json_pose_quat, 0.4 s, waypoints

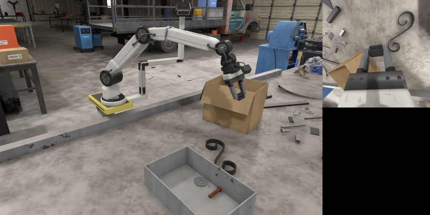R 705 262 1183, 39 16 -91, -18 -95 -25, 31. Camera 1178 -471 1488, -73 55 -41, 60 80 0
{"arm": {"position": [0.705, 0.262, 1.183], "rotation": [0.105, -0.969, 0.113, -0.190], "gripper": 0.031}}

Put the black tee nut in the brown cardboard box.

{"arm": {"position": [0.621, 0.387, 1.203], "rotation": [0.118, -0.972, 0.143, -0.143], "gripper": 0.021}}
